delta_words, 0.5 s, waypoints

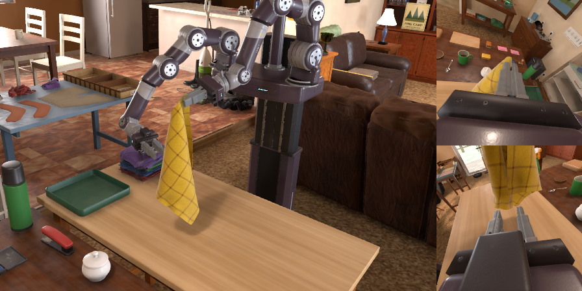R -195 670 1420, 63 22 -75, -77 2 -64, 30. L -86 421 1299, -79 31 -53, -60 -25 76, 2. Base. Camera 1711, 2 40 91, 100 -5 0

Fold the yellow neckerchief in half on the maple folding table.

R right 0 L right 1 tipaway 1 close 2
